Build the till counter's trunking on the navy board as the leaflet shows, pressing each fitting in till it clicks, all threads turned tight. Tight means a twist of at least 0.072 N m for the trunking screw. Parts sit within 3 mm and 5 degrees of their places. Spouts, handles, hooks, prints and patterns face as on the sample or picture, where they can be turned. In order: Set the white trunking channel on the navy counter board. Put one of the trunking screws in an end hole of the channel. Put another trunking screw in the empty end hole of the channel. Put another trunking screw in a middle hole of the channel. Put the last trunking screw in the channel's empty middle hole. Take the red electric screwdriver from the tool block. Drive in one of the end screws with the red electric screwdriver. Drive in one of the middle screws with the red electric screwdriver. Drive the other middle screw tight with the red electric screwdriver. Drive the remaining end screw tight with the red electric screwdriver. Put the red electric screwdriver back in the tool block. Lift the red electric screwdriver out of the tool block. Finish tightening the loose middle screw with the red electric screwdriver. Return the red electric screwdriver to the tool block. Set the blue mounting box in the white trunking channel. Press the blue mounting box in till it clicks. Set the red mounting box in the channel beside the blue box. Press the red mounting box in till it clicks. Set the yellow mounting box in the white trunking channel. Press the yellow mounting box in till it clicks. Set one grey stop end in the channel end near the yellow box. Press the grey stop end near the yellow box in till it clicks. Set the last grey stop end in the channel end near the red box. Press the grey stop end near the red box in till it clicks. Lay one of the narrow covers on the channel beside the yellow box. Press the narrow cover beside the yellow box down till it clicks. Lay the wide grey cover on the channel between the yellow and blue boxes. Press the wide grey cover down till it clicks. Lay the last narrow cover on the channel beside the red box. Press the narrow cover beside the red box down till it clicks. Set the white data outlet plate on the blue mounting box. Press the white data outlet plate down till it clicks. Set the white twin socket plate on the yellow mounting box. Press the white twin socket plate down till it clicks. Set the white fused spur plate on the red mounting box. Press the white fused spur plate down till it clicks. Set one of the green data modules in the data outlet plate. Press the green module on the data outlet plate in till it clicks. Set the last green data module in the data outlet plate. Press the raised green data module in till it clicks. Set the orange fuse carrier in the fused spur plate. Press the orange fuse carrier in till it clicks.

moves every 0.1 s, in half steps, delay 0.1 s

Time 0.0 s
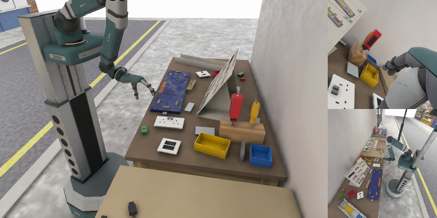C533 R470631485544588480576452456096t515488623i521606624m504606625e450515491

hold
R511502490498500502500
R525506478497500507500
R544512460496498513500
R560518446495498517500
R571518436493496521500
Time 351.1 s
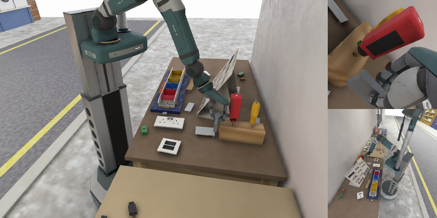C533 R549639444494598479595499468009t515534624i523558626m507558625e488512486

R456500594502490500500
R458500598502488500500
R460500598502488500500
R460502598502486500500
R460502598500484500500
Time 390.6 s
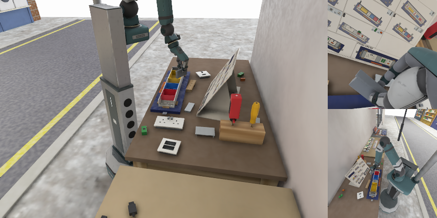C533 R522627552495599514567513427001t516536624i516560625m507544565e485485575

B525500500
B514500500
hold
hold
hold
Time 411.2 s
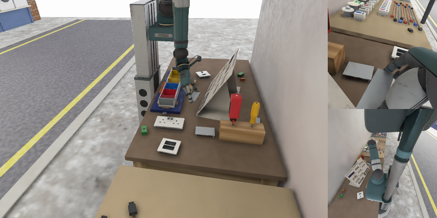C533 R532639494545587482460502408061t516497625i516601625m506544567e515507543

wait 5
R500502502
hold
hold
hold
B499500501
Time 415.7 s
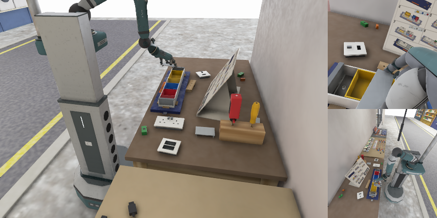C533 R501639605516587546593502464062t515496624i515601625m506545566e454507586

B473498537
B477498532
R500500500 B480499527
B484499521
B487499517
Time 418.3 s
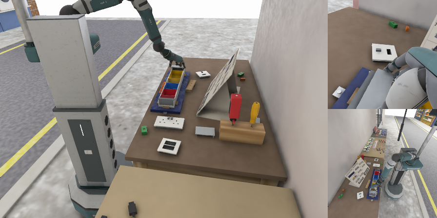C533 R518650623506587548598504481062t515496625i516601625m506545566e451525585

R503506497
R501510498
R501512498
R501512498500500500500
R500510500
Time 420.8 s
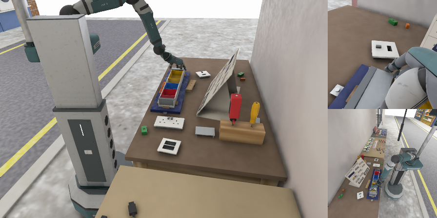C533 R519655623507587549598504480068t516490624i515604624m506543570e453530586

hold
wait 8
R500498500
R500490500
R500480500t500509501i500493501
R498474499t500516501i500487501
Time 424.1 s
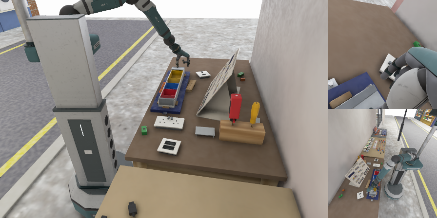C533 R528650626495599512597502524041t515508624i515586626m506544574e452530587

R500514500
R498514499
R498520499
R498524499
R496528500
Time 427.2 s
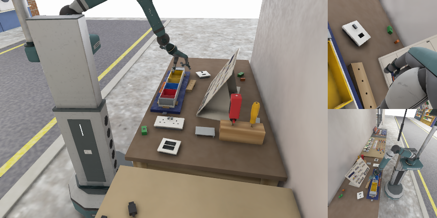C533 R524639580505600492596498528070t515489623i515603625m506544574e451510566

R501500498 B507500440
B508500432
B508499428
R500500498 B508499426
B508499430
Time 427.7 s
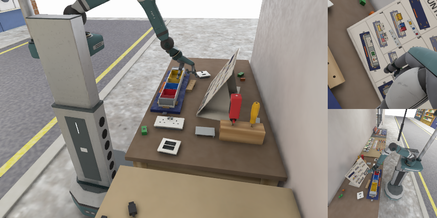C533 R530639549503600491600498505070t515489623i515603625m506544574e456510552

B507499436
B506500445
B505500455
R498500502 B504500469
B502500484
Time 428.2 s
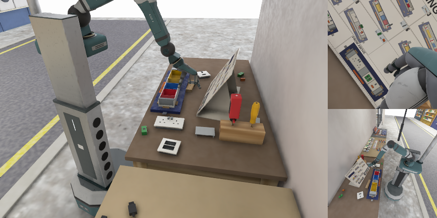C533 R529639518501600490598498483070t515489623i515603625m506544574e458510537

R500498502
hold
R500500500
hold
hold
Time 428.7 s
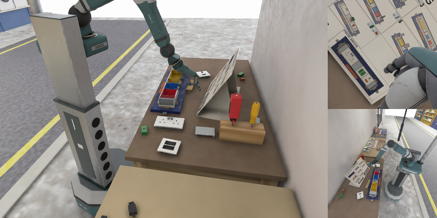C533 R528639514500600490598498480070t515489623i515603625m506544574e458510535

hold
R500500496
R505500482498500500500
R511500461496500500500
R517500436492500503500
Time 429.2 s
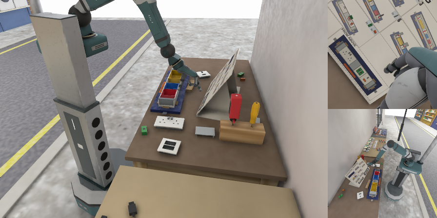C533 R529639512500599489598498480070t515489623i515603625m506544574e458511535

R522500418490500503500
R523500408490500501500
R525500406490500501500
R525500404490500503500
R524500402488498503500
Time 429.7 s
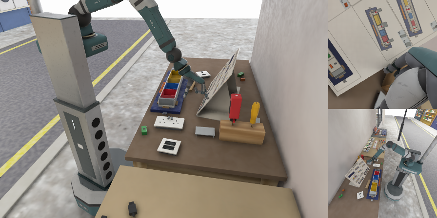C533 R535639489498598481598498480070t515489623i515603625m506544574e458517526

R525500404488498503500
R523502406490498503500
R521516410490498503500
R520534420490498503500
R514554449
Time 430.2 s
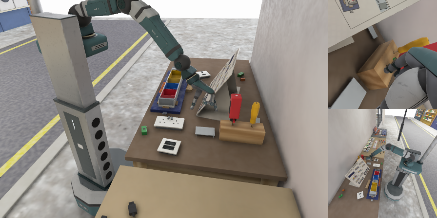C533 R542641464495596472598500482070t515489623i515603625m506544574e457531516

R504564478496498500500
R500560496
R500544500
R500524500
hold
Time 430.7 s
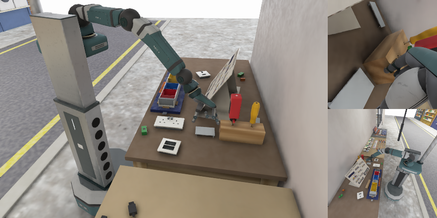C533 R543655459494595470599501483070t515489623i515603625m506544574e458549513

hold
R500500502
R500504502
R500518500
R500532500
R500542500500500498500
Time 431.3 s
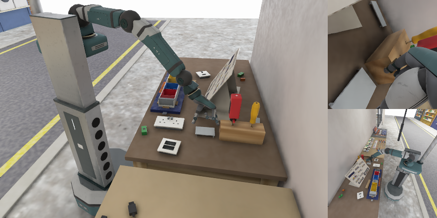C533 R543657459494595469599500483070t515489623i515603625m506544574e458552513

R498546500
R498540500
R500530502
R500516502
hold
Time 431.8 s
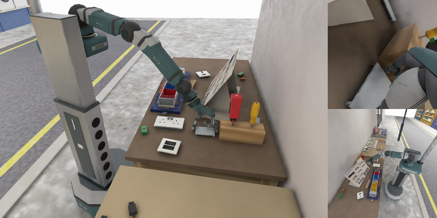C533 R543668459495595469599500483070t515489623i515603625m506544574e457563514

R500500500500500500500
hold
hold
R500498500
hold
Rt500504501i500494501
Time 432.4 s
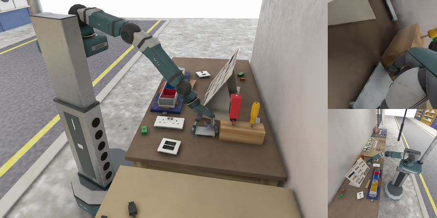C533 R543668459495595469599500483070t515489623i515603625m506544574e457564514

Ri500494501
Rt500507501i500499500
Rt500506501
Rt500508502i501500500m500500497
Ri500499500
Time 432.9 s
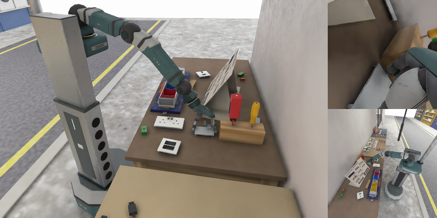C533 R543668459495595469599500483065t515491624i515598626m506544574e457563514

Rm500500497
Rm500500497
hold
Rm500500497
hold
R500492500
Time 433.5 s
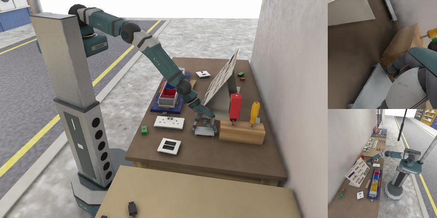C533 R543668459495595469599500483064t515492624i515598626m506544568e457563514

R500476500
R500460498
R500450498
R500458500
R500478500
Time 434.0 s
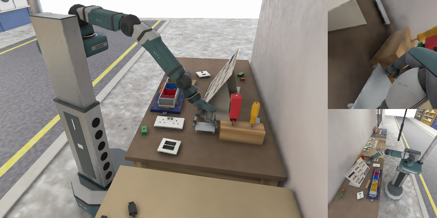C533 R543660459495595469599499483064t515492624i515598626m506544567e458555514

hold
hold
R483494509
R460486521
R438476531
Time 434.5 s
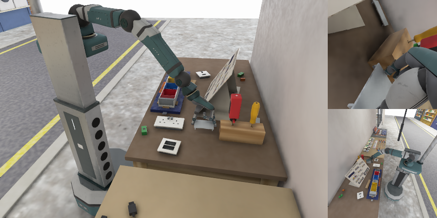C533 R541657460495595469599500483064t515492624i515598626m506544567e458550513

R423472538
R415470543500502500500
R411470543
R409470543
R409470543500500502500
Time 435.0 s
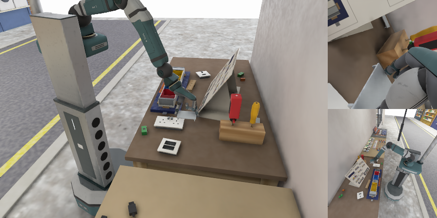C533 R519650471495595468598499482064t515492624i515598626m506544567e455526514

R411470543500502502500
R411470543
R417472541500502500500
R423476536
R436480529
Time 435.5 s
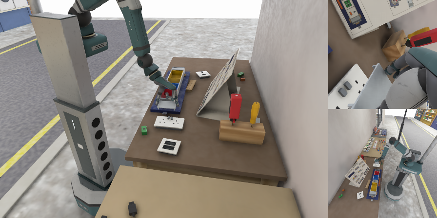C533 R496642483495595468598498481064t515492624i515598626m506544567e448509517

R452484522500500502500
R475490512
R490498503
hold
hold
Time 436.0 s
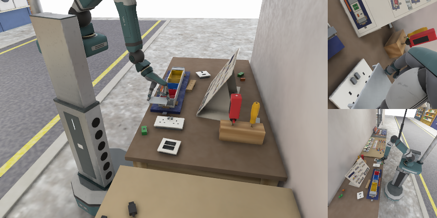C533 R488639487494594467598499480064t515492624i515598626m506544567e444503519

hold
hold
B502500500
B510500500
B520500501
B531500501
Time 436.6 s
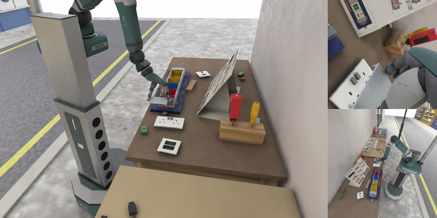C533 R488639488494594468598499480064t515492624i515598626m506544567e445503520

B541500502
B550500502
B557500502
B561500503
B565500503
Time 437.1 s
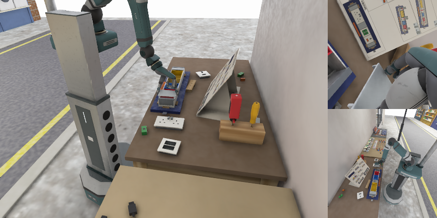C533 R501639508494594468598499481064t515492624i515598626m506544567e457503540

B568500503
B569500503
B567500503
B563500503
B558500503
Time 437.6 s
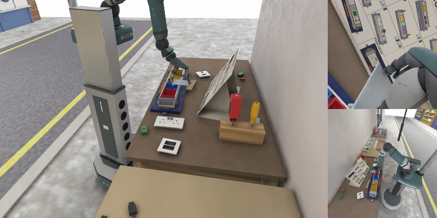C533 R522639544495594467598499482064t515492624i515598626m506544567e480503577

B551500503
B543500502
B534500501
B524500501
B513500501
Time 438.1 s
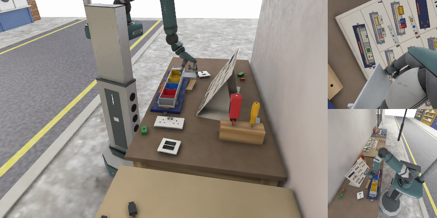C533 R534639564495594467598499483064t515492624i515598626m506544567e490503594

hold
hold
hold
hold
hold
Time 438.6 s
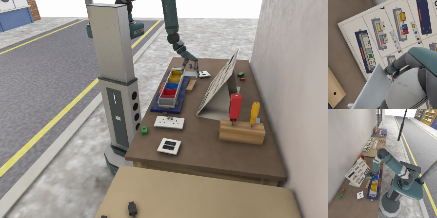C533 R536639567495594467599499483064t515492624i515598626m506544567e492503597

R480506507500500500500
R459516514
R437526523498502500500
R425530530
R423530530498502500500
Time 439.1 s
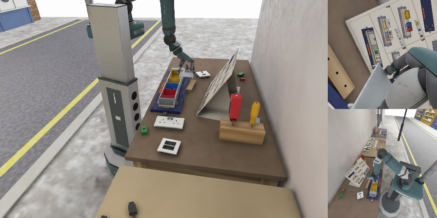C533 R528642570495594467598499482064t515492624i515598626m506544567e492504596

R427528528498504500500
R441524521
R459518516498502500500
R478510509
R490504503
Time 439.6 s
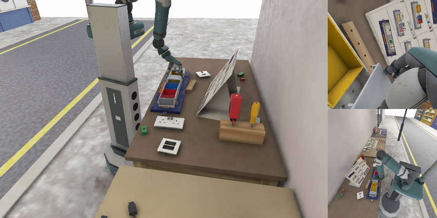C533 R511649576494594465598499480064t515492624i515598626m506544567e493511591

hold
hold
hold
R500502500
R500506500
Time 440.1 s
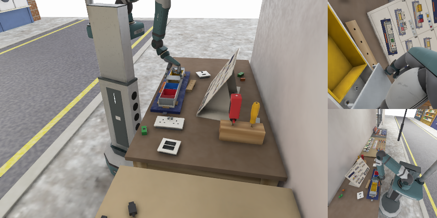C533 R510650577494593465598499480064t515492624i515598626m506544567e493512591

R500508500
R500508500
R500508502
R500510502
R500510500
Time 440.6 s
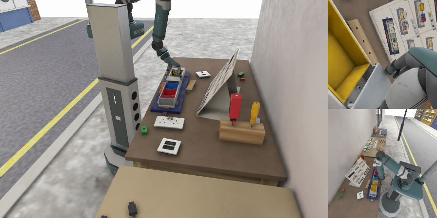C533 R510652577494594465598499480064t515492624i515598626m506544567e494514590

R500508500
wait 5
R500500502
hold
hold
hold
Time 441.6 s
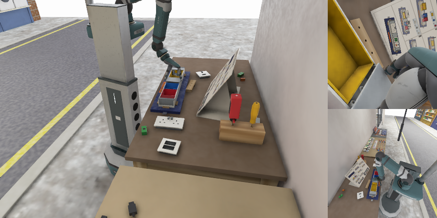C533 R510653577494594465598499480064t515492624i515598626m506544567e495516590

Rt500503501
Rt501500500i500501500
Rt500498499i500503499
hold
Ri500503499
Rt500499500
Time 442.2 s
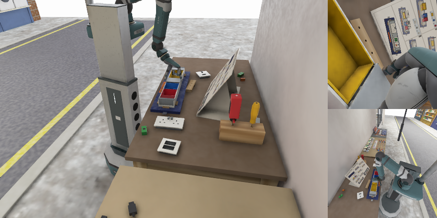C533 R510653577494594465598499480066t515490623i515597626m506544567e495516590

hold
Rt500499500m500500501
Ri500505499m500500504
Ri500506498m500500505
Rt500501500m500500505
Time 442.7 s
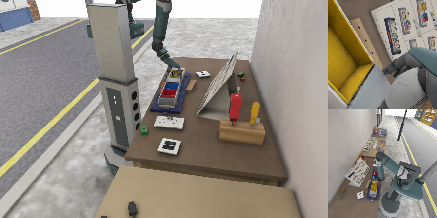C533 R510653577494594465598499480069t515488623i515600625m506544570e495516590

hold
Rm500500502
Ri500501500
hold
hold
hold
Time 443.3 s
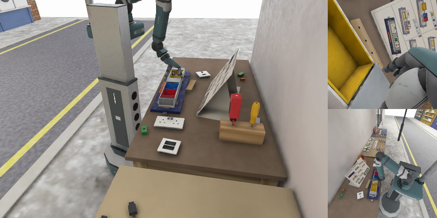C533 R510653577494594465598499480070t515489623i515605624m506543574e495516590

R500484500t500516501i500489501
R500472500502502500500i500488501
R504478498504506498500t500514500i500487500
R508492494508510498500t500505500i500495500
R511498489510514497500t500504500i500494500
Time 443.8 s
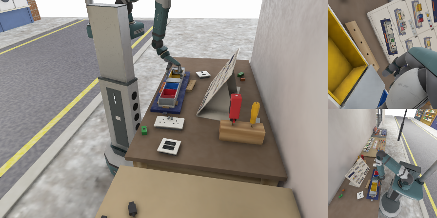C533 R511649577494594467598498478048t515505624i515592625m506543574e493512591

R511498489512516495500t500506500
R509498489512516495500t500507500i500494500m500500497
R509498487512516495500t499500500i500499500m500500501
R511500487512516495500t500497500m500500501
R511500489512516495500i500501500
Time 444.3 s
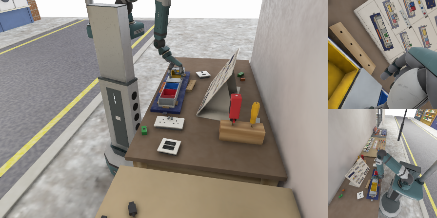C533 R513649574494597478593498464038t515512624i515584625m506543573e492510590

R511500489510516495500
R511500489510516495500
R509500489512516495500
R509500489510514495500
R508504492508510498500
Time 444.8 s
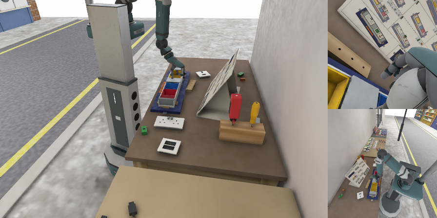C533 R517649572496599490586499449042t515508624i515585625m506544574e491509590

R504510496506508498500
R502514498
R500514500
R500514500
R500518500
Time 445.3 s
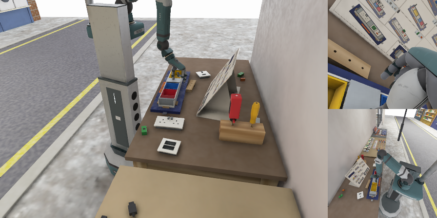C533 R518651571497600494584499445042t515508624i515585625m506544574e491511589

R498522502
R498526502t502502501
hold
hold
Rt502502501
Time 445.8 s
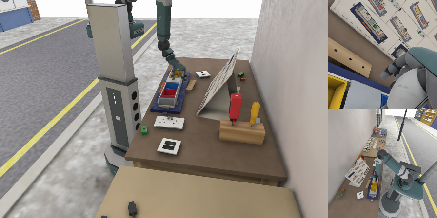C533 R518652571495600495584502445042t514507624i515585625m506544574e491511589

Rt503503501
R498522504
R498504504
R498482504
R500460502
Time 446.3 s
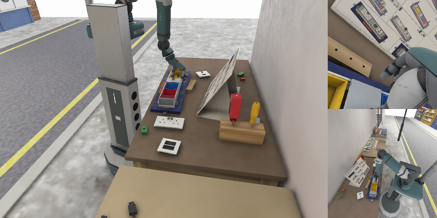C533 R518652571494600495584502445040t515509625i515585625m506544574e491510589

R500450502t500499500
R500468500t499499500
hold
Rt499499500
R500500500
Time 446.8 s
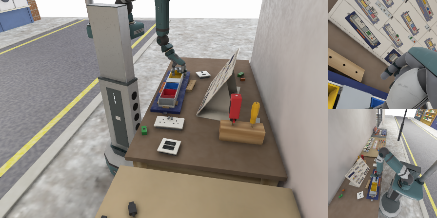C533 R518644571496600493584499445040t516509625i515585625m506544574e488504591

hold
Rt499497500i501503501m500500504
Rt500491500i503509501m499504521
Rt500485500i505516500m499525542
Rt500484498i506515498m500548543
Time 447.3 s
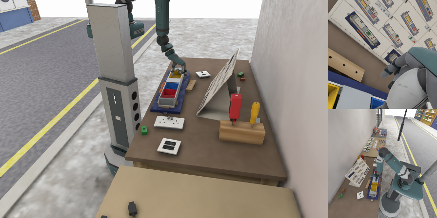C533 R518644571497600493584499445051t515503625i517592626m505544589e488503591

Ri506508499m501556527
Rt500494499i504504499
hold
Rm501507499
Rt500499500
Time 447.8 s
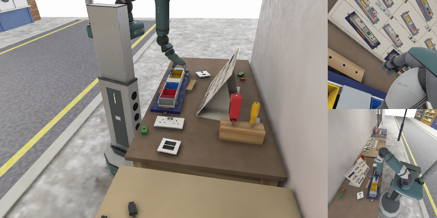C533 R518644571497600493584499445096t515488623i524606624m506604625e488504591

Rt500509501i500495501m500494500
Rt500511501i500488501m500488500
Rt500512501i500487500m500488500
Rt500510501i500489500m500488500
Rt500505499i500489500m500488500
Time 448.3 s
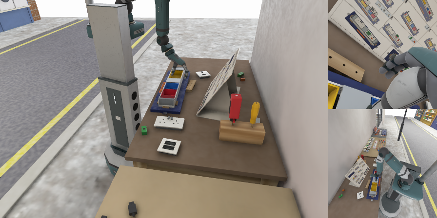C533 R518644571497600493584499445078t515500626i524592625m506594625e488504591

Rt500504498i500488500m500488500
Rt500507499i500496500m500495500
Rt500510500i500496500m500496500
Rt500503500i500497500m500497500
Rt500504500i500497500m500498500
